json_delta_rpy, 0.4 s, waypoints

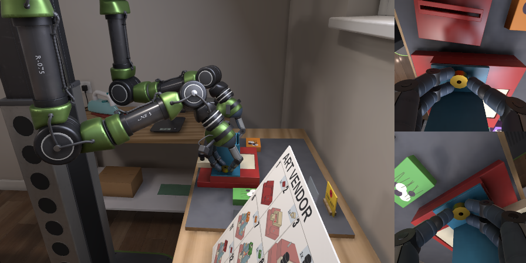R 454 -78 81, 11 20 -97, -87 49 0, 15, tips 0 -17 144, 12 15 145, -12 15 146. L 459 95 80, -2 -22 -97, 100 -7 -1, 16, tips 0 18 143, 12 -16 146, -12 -15 146. Base. Camera 479 -817 506, -13 91 -39, 99 12 -5

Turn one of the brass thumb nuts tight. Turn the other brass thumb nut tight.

{"right": {"position": {"x": 1.7, "y": 1.0, "z": 0.4}, "rotation": {"roll": -0.2, "pitch": 0.0, "yaw": 31.1}, "grip": 0.16, "thumb": {"thumb_x": 0.0, "thumb_y": -1.5, "thumb_z": 0.6}, "index": {"index_x": 0.0, "index_y": 2.5, "index_z": 0.0}, "middle": {"middle_x": 0.0, "middle_y": 1.5, "middle_z": 0.1}}, "left": {"position": {"x": -0.7, "y": 1.0, "z": 0.1}, "rotation": {"roll": -0.1, "pitch": -0.2, "yaw": 30.5}, "grip": 0.17, "thumb": {"thumb_x": 0.0, "thumb_y": 4.2, "thumb_z": 1.1}, "index": {"index_x": 0.0, "index_y": -2.0, "index_z": 0.0}, "middle": {"middle_x": 0.0, "middle_y": -2.0, "middle_z": -0.1}}, "base": {"forward": 0.1, "left": 0.1, "turn_left": 0.0}}
